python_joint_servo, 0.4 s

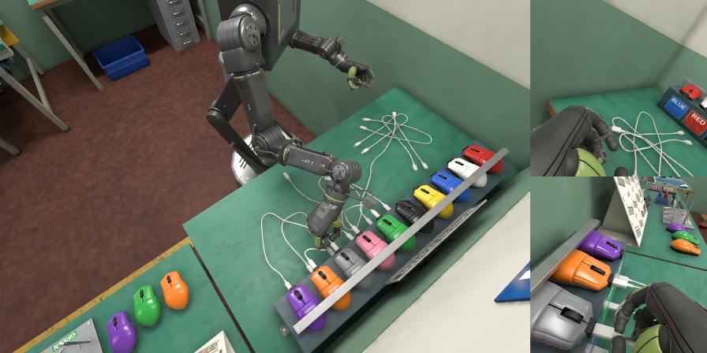R joints 23 23 14 86 -28 -98 105, 461 -572 95, 39 -26 -88, -56 -83 -1, 0, tips 18 38 104, 21 53 108, 7 44 67, -10 42 59, -21 41 54. L joints -18 16 -24 128 -15 -40 95, 399 72 97, 50 -72 -47, -82 -57 0, 10, tips 17 -29 106, 17 -65 108, 6 -43 74, -10 -40 66, -21 -39 59. Torso joints 459. Base. Camera 406 -806 855, -24 42 -87, 91 41 -5
right.servo_j([0.403, 0.396, 0.249, 1.505, -0.489, -1.704, 1.830])
right.gripper.move(0.000)
right.move_thumb(0.018, 0.038, 0.104)
right.move_index(0.021, 0.053, 0.108)
right.move_middle(0.007, 0.044, 0.067)
right.move_ring(-0.010, 0.042, 0.059)
right.move_little(-0.021, 0.041, 0.054)
left.servo_j([-0.315, 0.282, -0.416, 2.236, -0.258, -0.696, 1.657])
left.gripper.move(0.010)
left.move_thumb(0.017, -0.029, 0.106)
left.move_index(0.017, -0.065, 0.108)
left.move_middle(0.006, -0.043, 0.074)
left.move_ring(-0.010, -0.040, 0.066)
left.move_little(-0.021, -0.039, 0.059)
torso.move(0.459)
base.move(0.000, 0.000, 0.000)

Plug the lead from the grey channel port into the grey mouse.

right.servo_j([0.397, 0.401, 0.253, 1.523, -0.474, -1.698, 1.806])
right.move_thumb(0.019, 0.050, 0.099)
right.move_index(0.022, 0.039, 0.099)
right.move_middle(0.007, 0.045, 0.064)
right.move_ring(-0.010, 0.042, 0.058)
right.move_little(-0.022, 0.042, 0.052)
left.servo_j([-0.317, 0.282, -0.416, 2.237, -0.258, -0.695, 1.657])
left.move_middle(0.006, -0.044, 0.074)
base.move(0.001, 0.000, 0.002)
